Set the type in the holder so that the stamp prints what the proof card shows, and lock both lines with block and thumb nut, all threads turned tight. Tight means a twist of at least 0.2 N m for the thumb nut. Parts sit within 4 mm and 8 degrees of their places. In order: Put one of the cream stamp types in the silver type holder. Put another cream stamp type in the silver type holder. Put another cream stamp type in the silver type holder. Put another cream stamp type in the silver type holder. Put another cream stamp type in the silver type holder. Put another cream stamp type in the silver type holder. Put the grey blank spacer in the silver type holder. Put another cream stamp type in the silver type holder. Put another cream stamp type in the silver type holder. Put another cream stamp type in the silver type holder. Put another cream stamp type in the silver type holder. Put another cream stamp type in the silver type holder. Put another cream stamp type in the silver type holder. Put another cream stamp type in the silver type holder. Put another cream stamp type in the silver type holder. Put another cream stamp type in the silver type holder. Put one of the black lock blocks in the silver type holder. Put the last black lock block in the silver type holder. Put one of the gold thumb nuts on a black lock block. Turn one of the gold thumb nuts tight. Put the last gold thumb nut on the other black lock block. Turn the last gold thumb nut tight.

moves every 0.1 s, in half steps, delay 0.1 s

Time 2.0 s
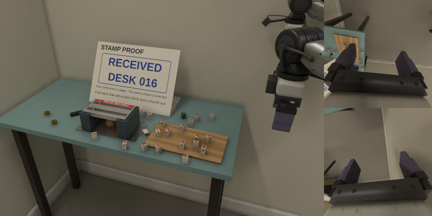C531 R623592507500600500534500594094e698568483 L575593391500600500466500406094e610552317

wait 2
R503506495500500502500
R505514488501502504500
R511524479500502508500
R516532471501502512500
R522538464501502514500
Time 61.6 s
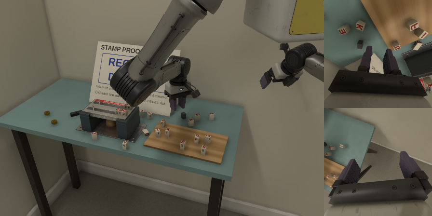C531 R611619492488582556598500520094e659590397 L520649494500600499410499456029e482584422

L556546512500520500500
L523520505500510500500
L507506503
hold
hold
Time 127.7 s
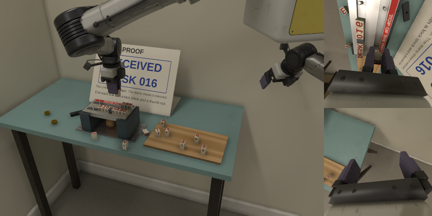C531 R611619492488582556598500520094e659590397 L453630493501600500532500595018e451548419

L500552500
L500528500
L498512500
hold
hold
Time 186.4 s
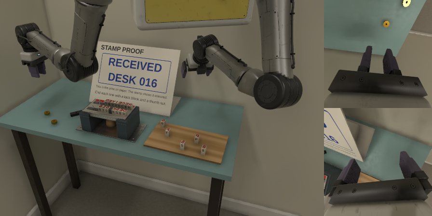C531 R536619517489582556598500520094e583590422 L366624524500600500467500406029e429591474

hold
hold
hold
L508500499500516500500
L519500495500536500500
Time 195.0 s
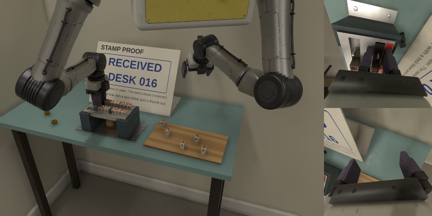C531 R536619517489582556598500520094e583590422 L435645499500600500533500594029e417588420

L500498500
L500488500
L500474500
L503454506500496502500
L506440515501488504500e508506511
L518448540504472510500e535526533
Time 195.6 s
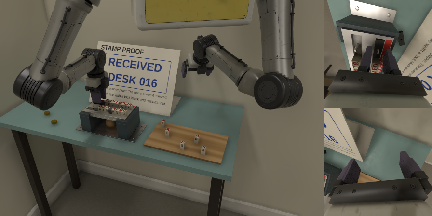C531 R536619517489582556598500520094e583590422 L435639499499600500532500595029e415587420

L530474562502454516500
L541512579501440522500
L542544585500436524500
L534572565499450518500
L523588541498466512500
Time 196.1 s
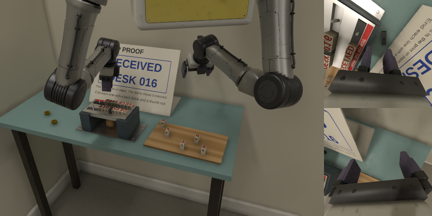C531 R536619517489582556598500520094e583590422 L442637515485599498492501600029e431597436

L509592517499484506500
L503586504
L500564498e514504500
L500542498
L500520498
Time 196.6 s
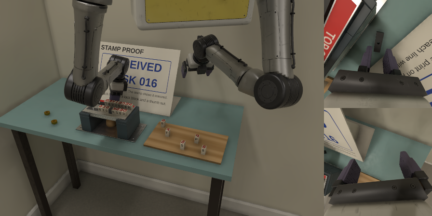C531 R536619517489582556598500520094e583590422 L445656521480598494476501597029e440600444

hold
hold
hold
L494504501498498514500
L490510500494498527500
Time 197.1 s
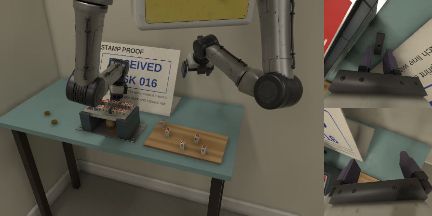C531 R536619517489582556598500520094e583590422 L445660520480598495476501597029e441600443

L490520500492500530500
L491528497494500525500
L494524499
L498512500499500504484
L500504500
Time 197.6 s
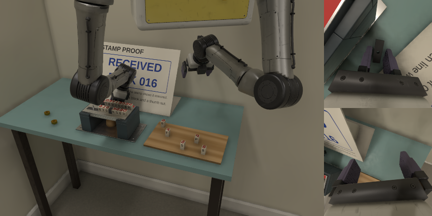C531 R536619517489582556598500520094e583590422 L443664520461592490476500597029e443600448

hold
hold
hold
hold
L498498500500502500494
L486488502500508500500
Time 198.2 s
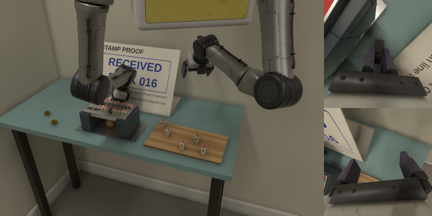C531 R536619517489582556598500520094e583590422 L443665520461591490476500597018e443600448

L466474505500518500500
L433450510500536500500
L407430514500550500500
L392428519500560500500
L396444518500558500500
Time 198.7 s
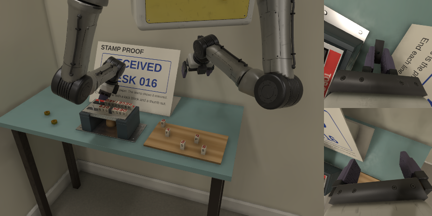C531 R536619517489582556598500520094e583590422 L428654522460591501504500600018e430597445

L419476515500546500500
L447506510500530500500
L477538506500516500500
L494556501
L502562500
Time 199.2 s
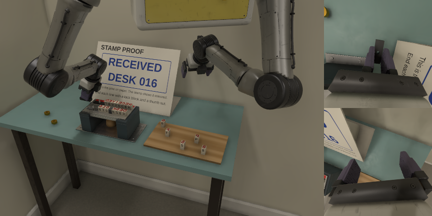C531 R536619517489582556598500520094e583590422 L413654525462591513534501594018e412589442

L500556500
L500540500e521510505
L500524500
L502512498
L500506500
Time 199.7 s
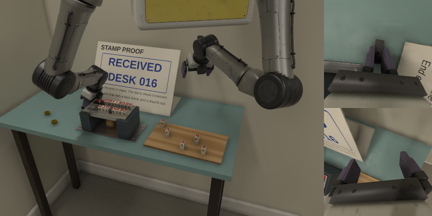C531 R536619517489582556598500520094e583590422 L413664525462591513534501594018e417591444

hold
hold
hold
L500500500500500500511
hold
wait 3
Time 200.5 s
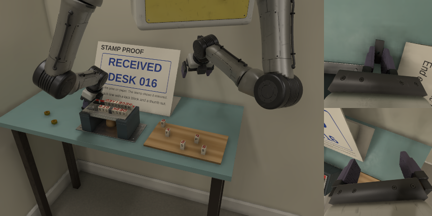C531 R536619517489582556598500520094e583590422 L413665525462591513534500594018e417591445

hold
L500492500
L500478500499500496500
L498474500493500481500
L494480501485500458500
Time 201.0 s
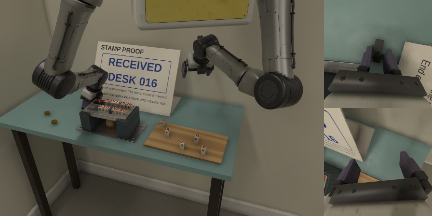C531 R536619517489582556598500520094e583590422 L413664525462591513534500594029e417591444

L492486503482500448500
L496492503482500450500
L500498502489500465500
L502500502495500483500
hold
